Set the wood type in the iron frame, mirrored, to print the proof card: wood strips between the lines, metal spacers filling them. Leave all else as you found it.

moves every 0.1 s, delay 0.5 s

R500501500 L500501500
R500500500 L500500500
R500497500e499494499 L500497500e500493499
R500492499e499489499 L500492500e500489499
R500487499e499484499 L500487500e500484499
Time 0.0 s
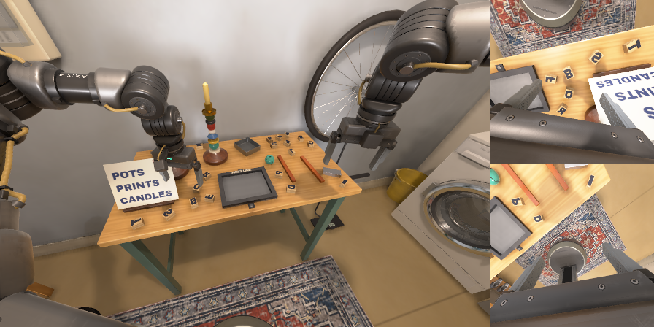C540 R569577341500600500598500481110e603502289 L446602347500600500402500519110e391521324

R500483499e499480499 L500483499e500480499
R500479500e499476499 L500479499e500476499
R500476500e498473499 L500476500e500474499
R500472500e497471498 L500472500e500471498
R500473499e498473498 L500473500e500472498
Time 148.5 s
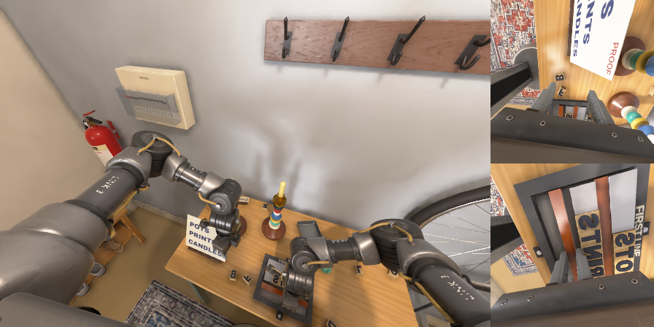C540 R537704292500600500536500593016e591607298 L482668322500600501549499587060e433570342

R500502500500500500510
R500502500500500500505
hold
hold
L500501500
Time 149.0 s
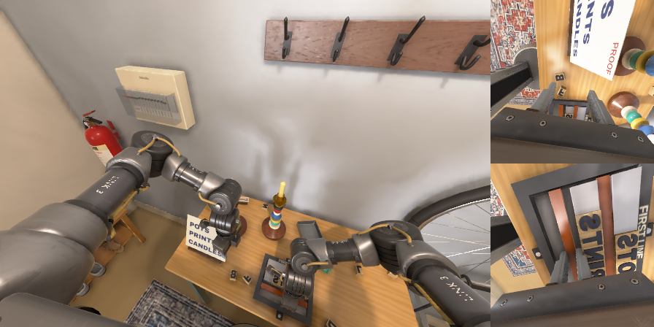C540 R537705292500600500536500593016e591607298 L482668322500600501549499587060e433570342

hold
hold
R500497500
R500491500
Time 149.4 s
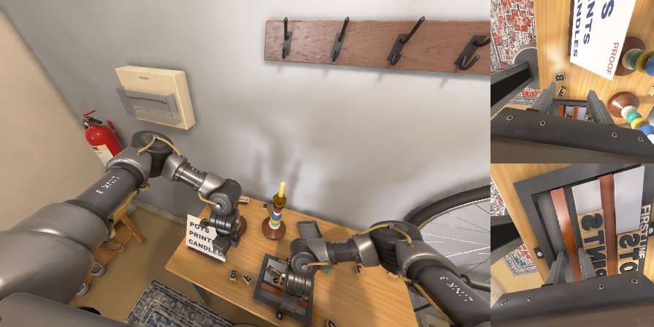C540 R537705292500600500536500593021e591607298 L482668322500600501549499587060e433570342

R498489499
R494493497500500500480
R490497494
R488500491
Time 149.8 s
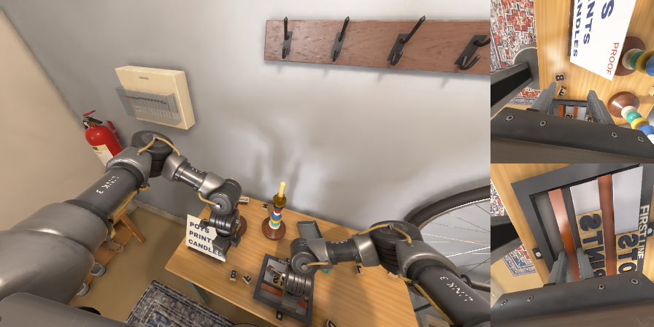C540 R537704292500600500536500593021e591607298 L482668322500600501549499587060e433570342

R490503492
R494505494
R498504497
hold
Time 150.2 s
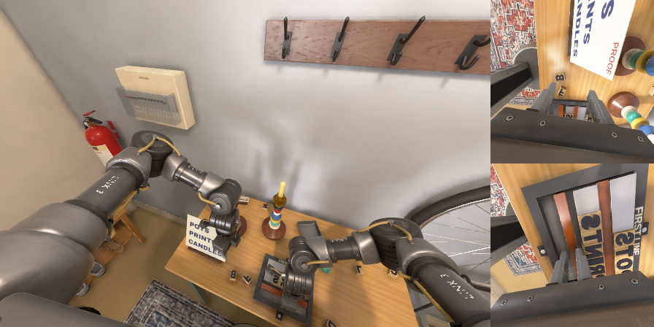C540 R535701290500600500536500593001e590606299 L482668322500600500549499587060e432570342

hold
hold
R500502500
R500504500
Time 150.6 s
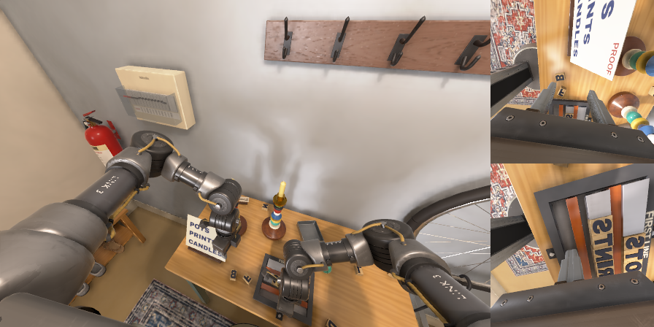C540 R533702288500600500536500593000e588608299 L482668322500600501549499587060e433570342

R500506500500500501500
R500507500
R501506502
R501505503
R501503505e499495504
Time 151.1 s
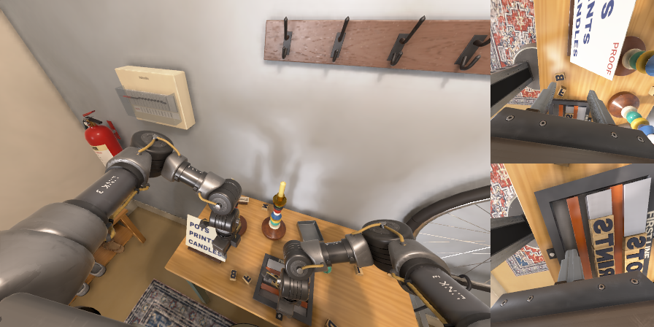C540 R532702288500600500536500593000e587608299 L482668322500600501549499587060e433570342

R502502505
R502501506
R503501506
R502501505
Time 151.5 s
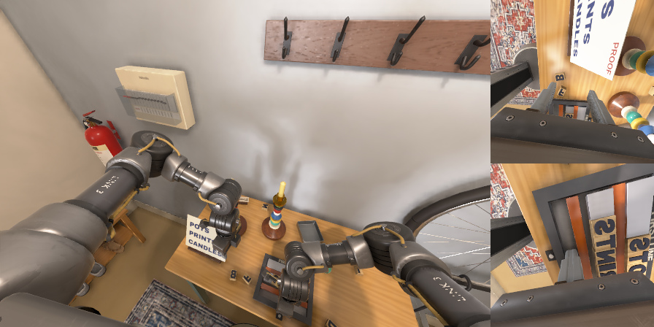C540 R533704289499600500536500593000e588609298 L482668322500600501549499587060e432570342

R502502503
hold
hold
R500500500
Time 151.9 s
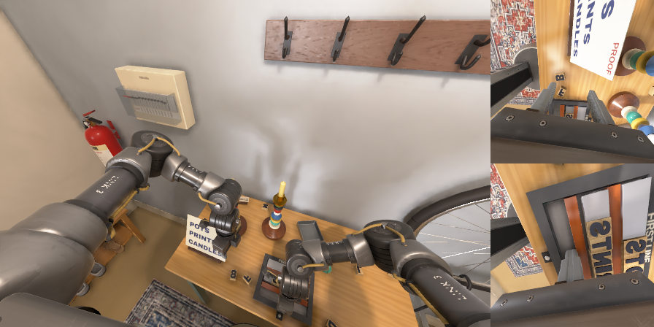C540 R533704291499600500536501593000e588608299 L482668322500600500549499587060e433570342

R500498499
R500492499
R503485500
R517482504500501499500
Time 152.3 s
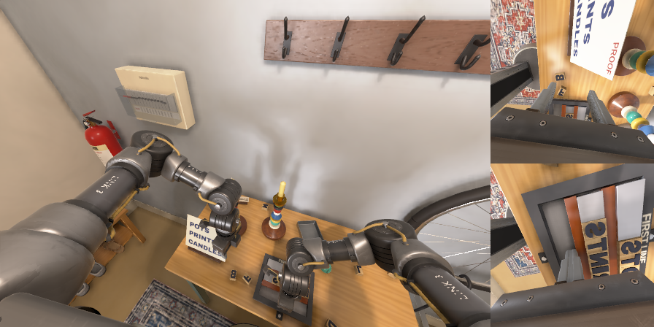C540 R534704292499600500536501593000e589607299 L482668322500600501549499587060e433570342

R535483507500503500540
R553488509500504500540
R565493511500504500540e559474482
R570497511500505500540e559474476
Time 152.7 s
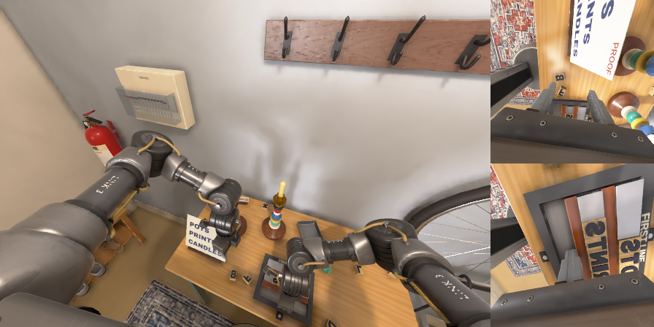C540 R534702291499600500536501593000e589606300 L482668322500600500549499587060e433570342

R570498512500505500500e556475471
R570498512500506500500e551476468
R569498513500506500500
R571499512500506500500
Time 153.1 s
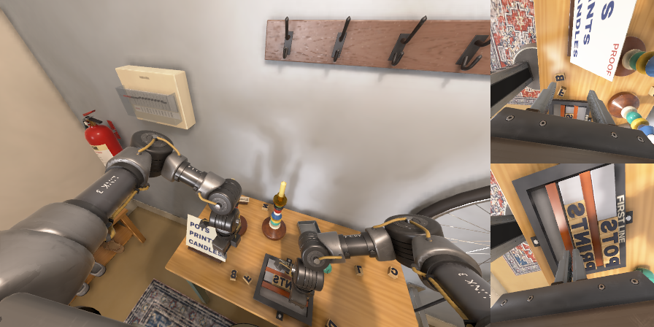C540 R549695294500600500540500592019e607598296 L482668322501600500549499587060e433570342

R571499512500505499500
R570499512500505499500
R570498512500505500500e523481476
R570498512500506500500e518482481
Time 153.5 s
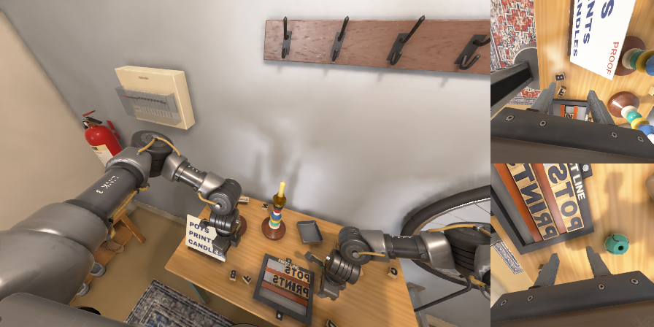C540 R577694299500600500546500589052e628589284 L482668322500600501549499587060e432570342

R569498512500506500500
R569499512500506499500
R568500512500505499500
R560501511500504499500
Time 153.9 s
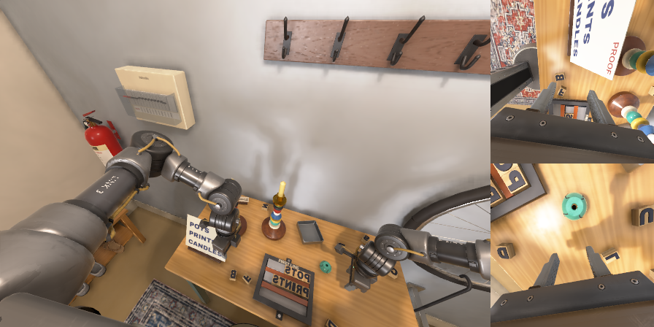C540 R605693304500600499553501585052e639583272 L482668322500600501549499587060e432570342

R551503509501504500500
R538506507
R527508505500502499500
R515509503
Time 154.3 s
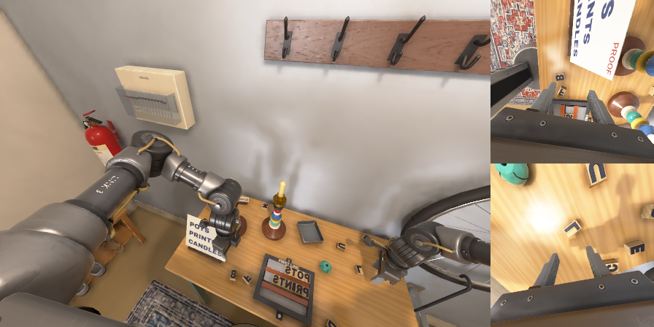C540 R633692309500600499559501581052e643580268 L482668322500600501549499587060e433570342

R508509502
R503507501
hold
R500502499
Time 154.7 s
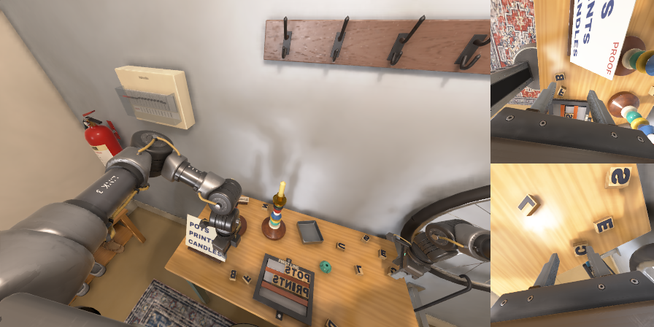C540 R651693313499600500563501578052e641582270 L482668322500600501549499587060e432570342

hold
hold
hold
R500507500500499500500
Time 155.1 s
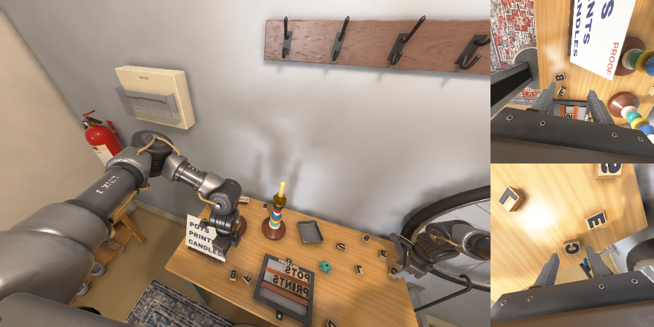C540 R655696313500600499563500577052e639584271 L482668322500600501549499587060e433570342

R499513501
R499517501500498501500
R499517501
R500514500
R500509500
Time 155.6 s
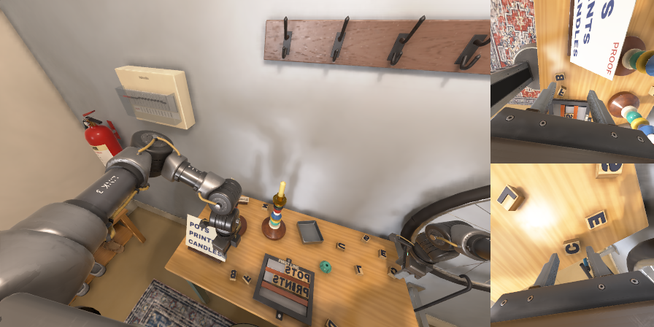C540 R654696313501600499563500577052e639585271 L482668322500600501549499587060e433570342

hold
R500502500
hold
R500501501500500500460
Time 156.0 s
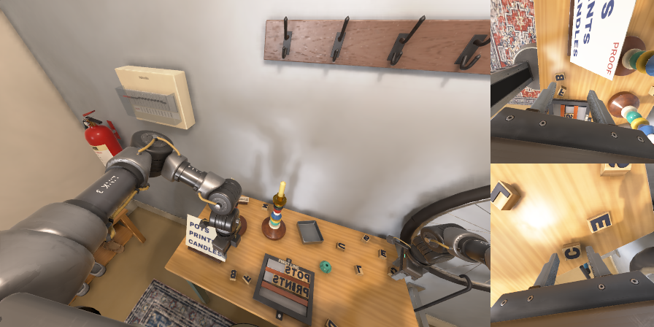C540 R654702313500600499562501579052e635590273 L482668322500600501549499587060e432570342

R500501501500500500460
R500501500500500500460
R500501500500500500466
hold
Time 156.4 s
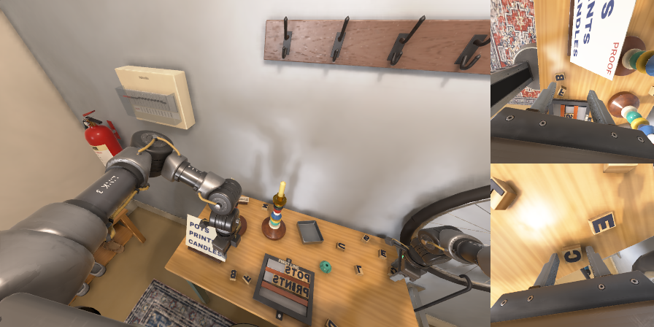C540 R654704313500600499562501579052e635591273 L482668322500600501549499587060e433570342

hold
hold
hold
R499492500501500499500
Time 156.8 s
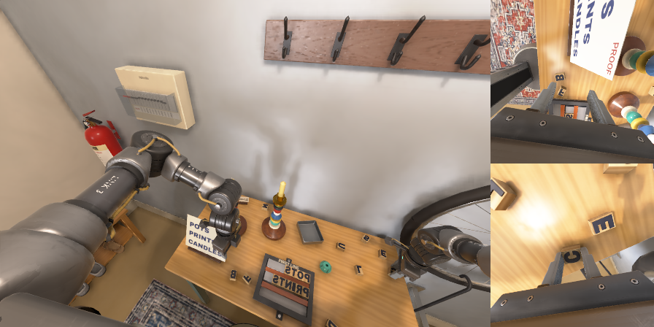C540 R654704313500600499562501579033e635591273 L482668322500600501549499587060e432570342

R496483499e515477492
R481477496501497500500e519469489
R462478492500494500500e518472487
R444481489499491500500e514478487
R434484487499490500500e508485494
R430488486500489501500e503490500
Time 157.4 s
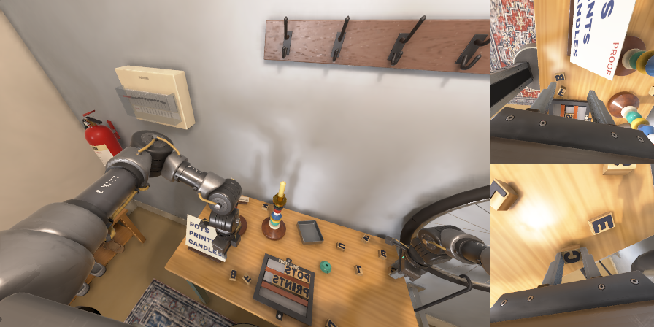C540 R654700313501600500562499579033e638587272 L482668321500600500549499587060e432570342

R428490486500488501500
R429491486499488501500
R429491486499488501500
R430491486500488500500e483502526
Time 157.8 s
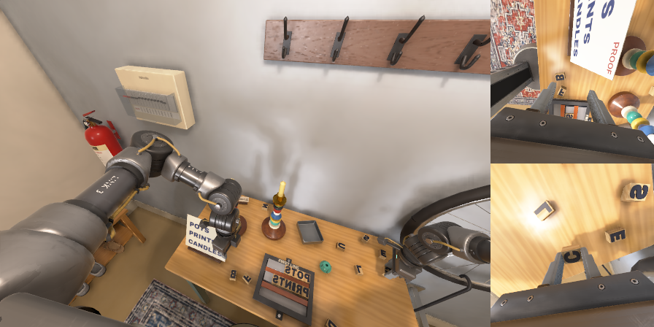C540 R635692309501600500553499585033e643579268 L482668322500600501549499587060e432570342

R429491486500488500500
R429490486499488500500
R430491486499488501500
R437491487500490500500e461507538
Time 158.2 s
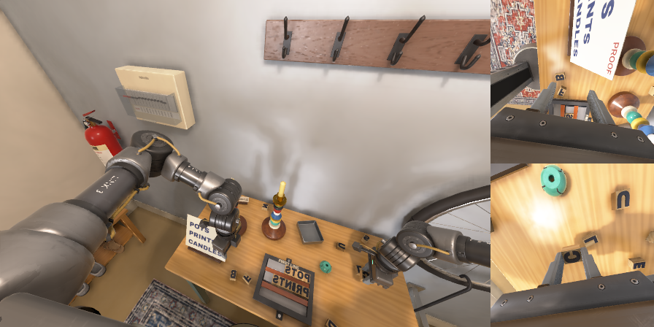C540 R606688304501600500539500592033e640579272 L482667322500600500549499587060e432570342

R447493489500491500500e461504535
R459494491500493500500e466500529
R470496493499495500500e474501520
R480498496e482501513
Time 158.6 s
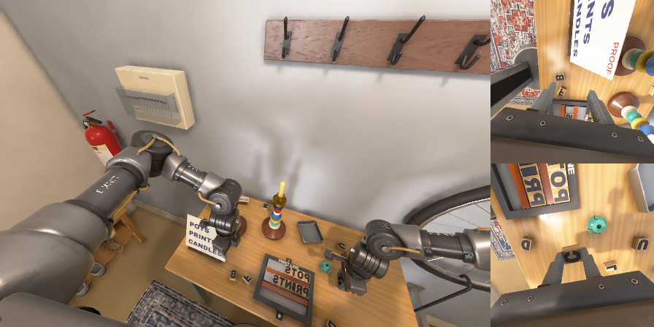C540 R579684298500600500523500597033e629582286 L482667322500600501549499587060e433570342

R487499498500498501500e488499508
R493500499
R497500499
hold
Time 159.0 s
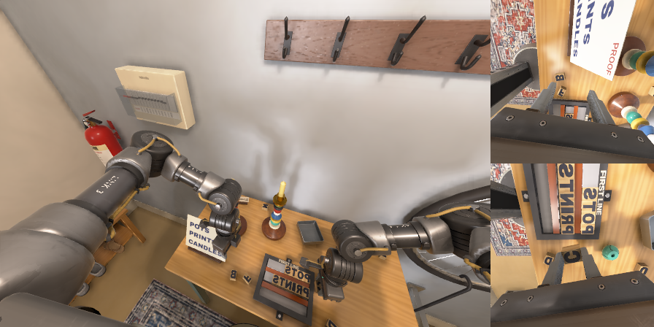C540 R561681294501600500513500599033e615585297 L482668322500600500549499587060e433570342

hold
hold
B500500496
B502500486
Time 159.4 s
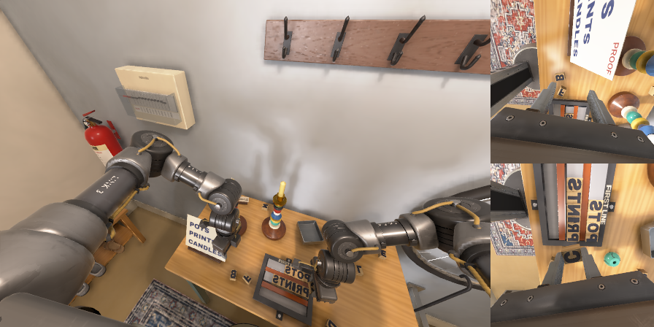C540 R557680293500600500511500599033e612585299 L482668322500600500549499587060e433570342

B504500471
L502501500 B506500456
B508500444
L503501500 B509499436
B510499430
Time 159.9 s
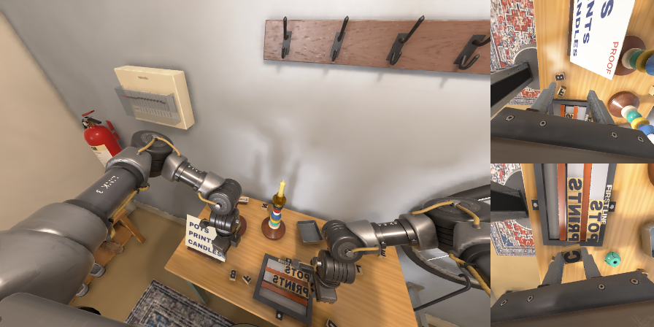C540 R557680293500600500511500599033e612585299 L482668322501600501549499587060e433570342

R501501499 L501501500 B510499429
B510499430
B509499435
B508500443
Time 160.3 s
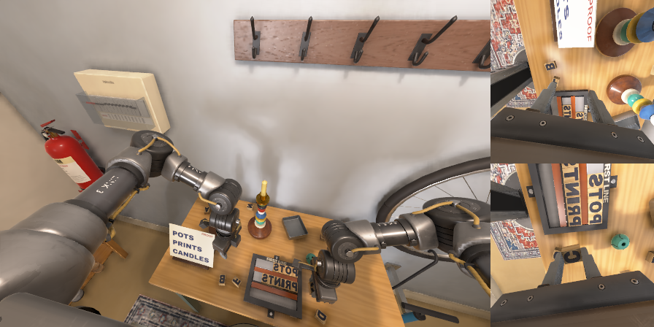C540 R557680293500600500511500599033e612585299 L482668321501600500549499587060e433570342

B507500454
B505500468
R498501500500500499500 L498501499 B503500483
L497501499
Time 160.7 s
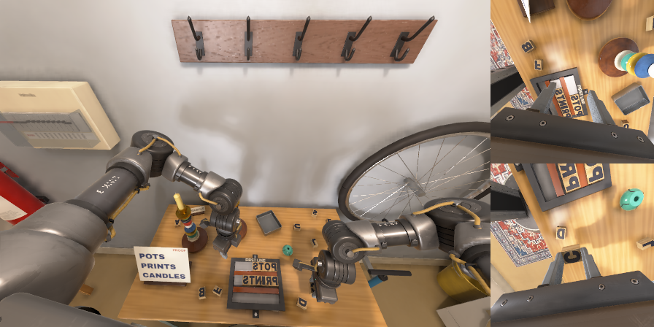C540 R557680293500600500511500599033e612585299 L482668322500600500549499587060e433570342

hold
L498501500
hold
R500501501
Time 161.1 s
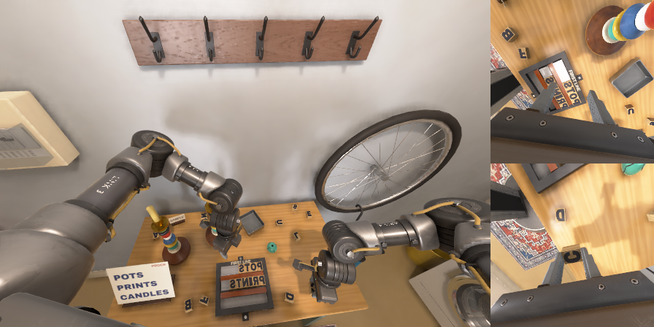C540 R557680293500600500511500599033e611585299 L482668322500600500549500587060e432570342

hold
hold
hold
R490503499500499500500
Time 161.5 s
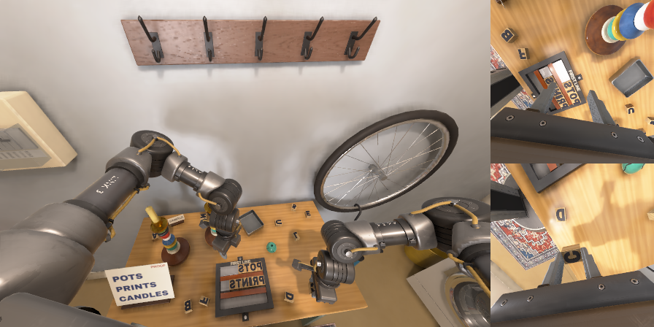C540 R557680293501600500511500599033e612585299 L482668322500600501549499587060e433570342

R479506499500497500500
R461510498499494500500
R446513498499491500500
R436515497500490500500
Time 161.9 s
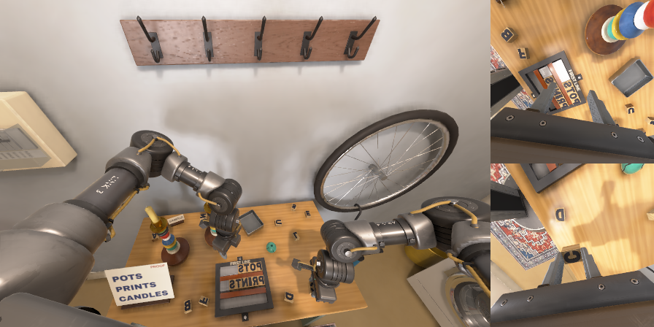C540 R557680293501600500511500599033e611585299 L482668322500600500549499587060e433570342

R434515497501489500500e432515516
R441514497501490500500e438511511
R451514497500492501500e449509505
R465516498500495501500
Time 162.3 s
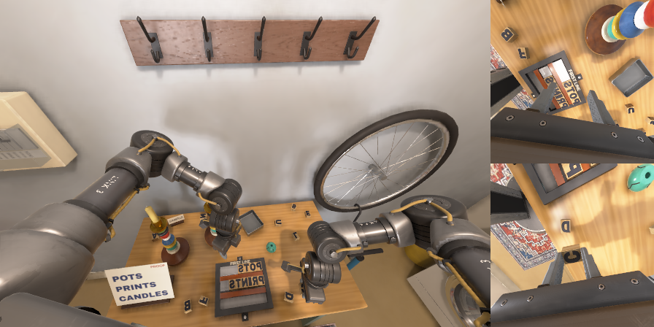C540 R543683293501600499504501600033e597590305 L481667322500600501549499587060e432570342

R478516499500497501500
R488515499500498500500
R495511500
R499507499
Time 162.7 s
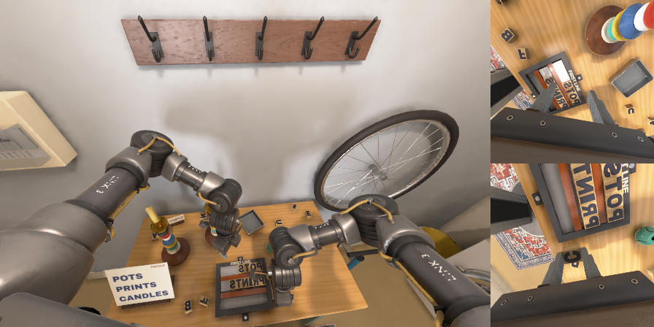C540 R520689292501600500491500600033e573596309 L482667322501600501549499587060e433570342

R500504500
hold
hold
hold
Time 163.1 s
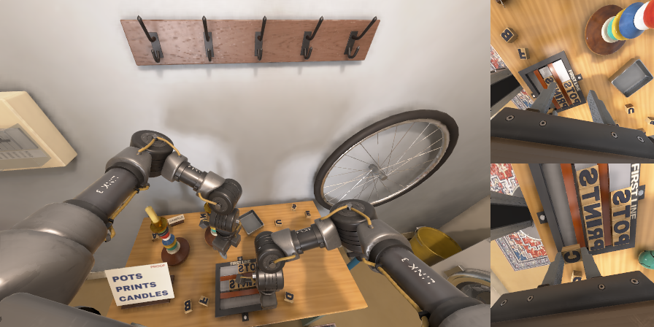C540 R514694291501600500487500599033e566600307 L482667322500600501549499587060e433570342

hold
hold
R500502500
R500504500
R500506500
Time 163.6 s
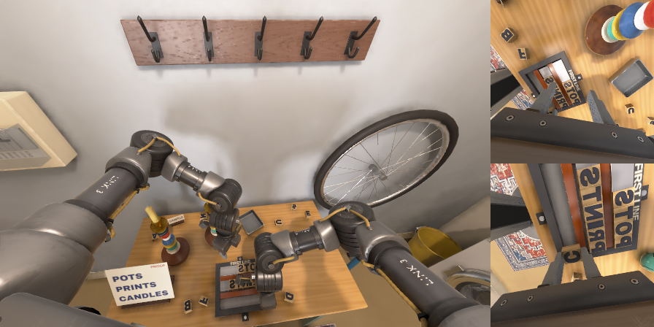C540 R514695291500600500488500599033e566601307 L482667322500600501549499587060e433570342

R500507500
R500507500
R500507500
R500507500
R500507500
R500507500
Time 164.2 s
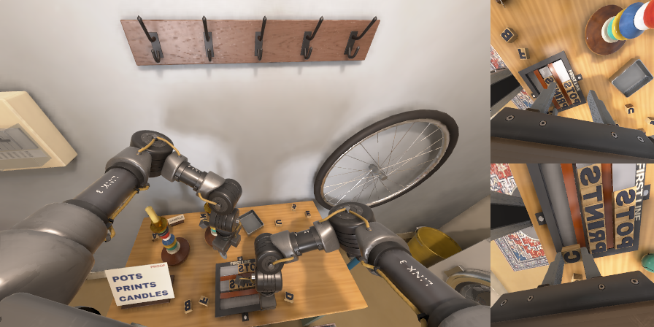C540 R514696291501600500487500599033e566602307 L482667322500600501549499587060e433570342

R500508500
R500501500
hold
hold
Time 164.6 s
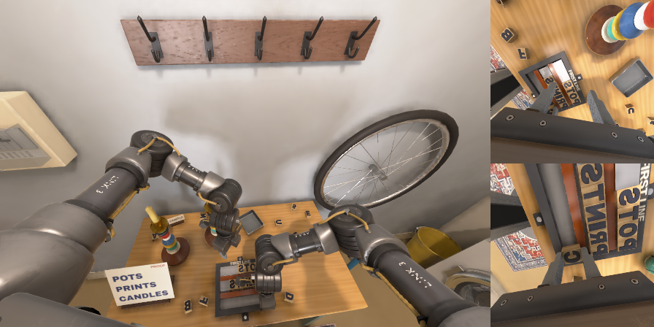C540 R514699291501600500487500599033e566603306 L482667322500600501549499587060e433570342

hold
hold
hold
R500499500
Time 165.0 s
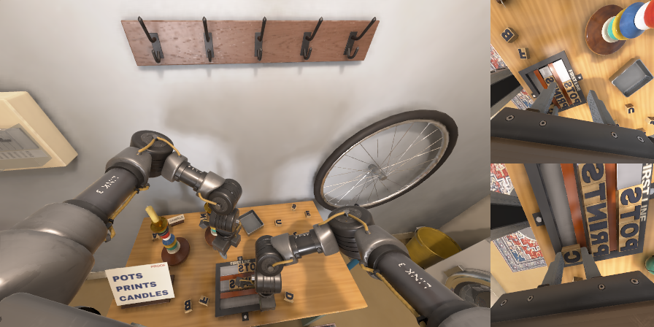C540 R514699291500600500487500599033e566603306 L482668322500600501549499587060e433570342

R500498500
R500498501
hold
hold
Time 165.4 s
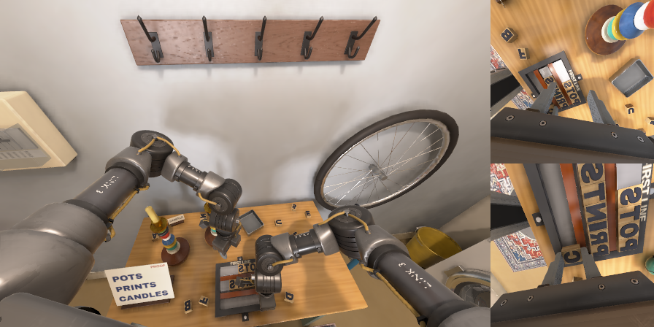C540 R514699291500600500488500599033e566603306 L482667322500600501549499587060e433570342

hold
R499501499
R496502499
R495502499
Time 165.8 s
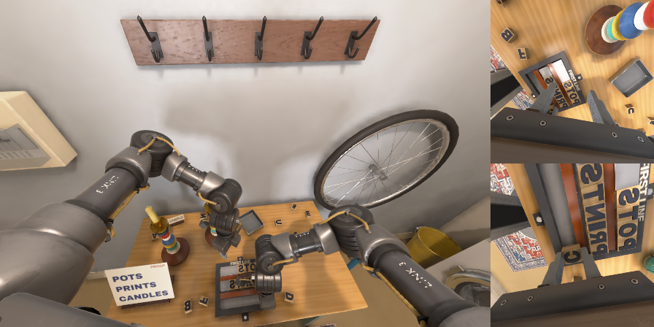C540 R514698291500600500488500599033e566603306 L482667322500600501549499587060e433570342

R497503499
R499505500
R500506500
R500507500
R500501500
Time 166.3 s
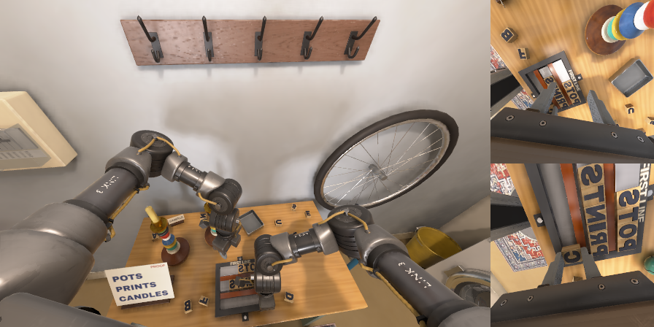C540 R512698291501600500488500599033e565603306 L482667322500600501549499587060e433570342

hold
hold
hold
hold
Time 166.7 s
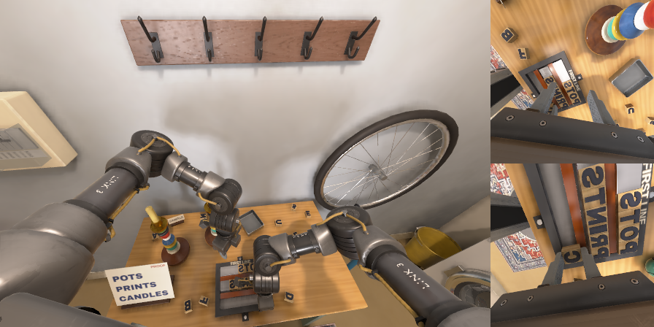C540 R512699291501600500488500599033e565604306 L482667322500600501549499587060e433570342

hold
hold
R500499500
R500498500
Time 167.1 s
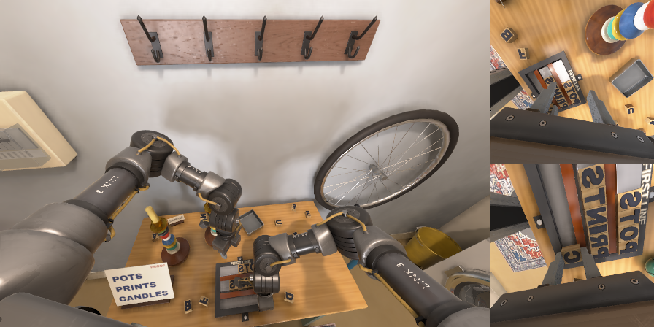C540 R512699291501600500488500599033e565604305 L482668321500600500549499587060e433570342

hold
R500500500
hold
hold
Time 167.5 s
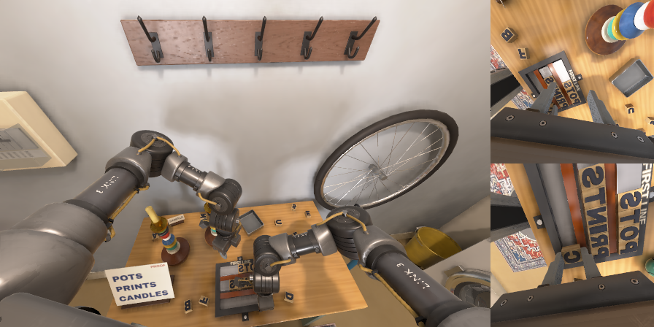C540 R512699291500600500488500599033e565604306 L482667322500600501549499587060e433570342

hold
R499501500
R496502500
R495502500500501500500
R497503500
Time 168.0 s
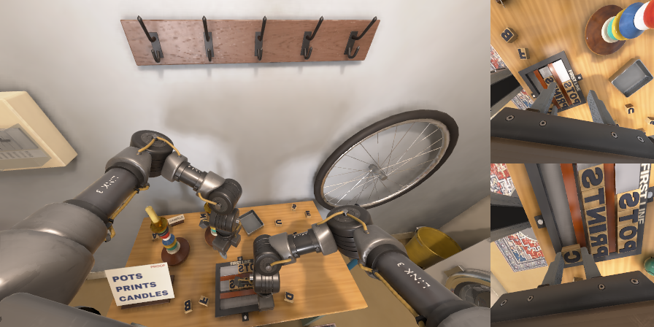C540 R512698291500600500488500599033e565603306 L482667322500600501549499587060e433570342

R499505500
R500507500
R501507500
R500501500
hold
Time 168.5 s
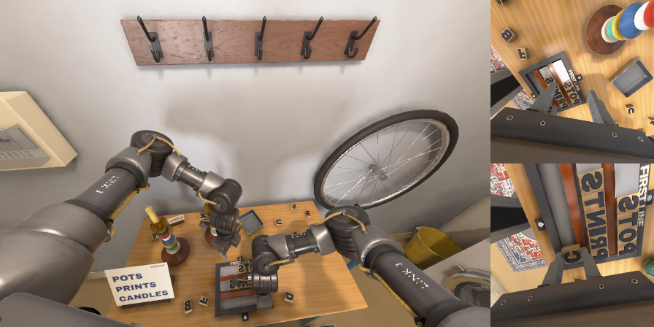C540 R511698291501600500488500599033e564604306 L482667322500600501549499587060e433570342

hold
hold
hold
hold
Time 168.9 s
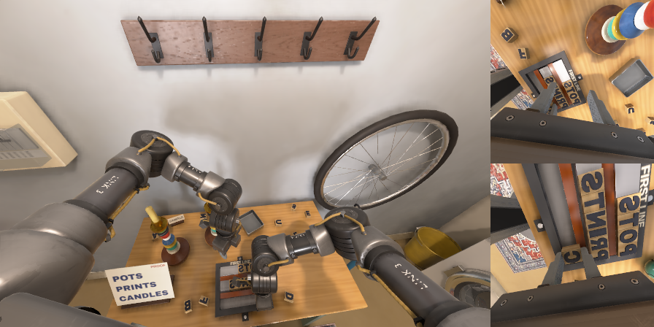C540 R511699291500600500488500599033e563604306 L482667322500600501549499587060e433570342

R500499500
R500498500
hold
R500500500
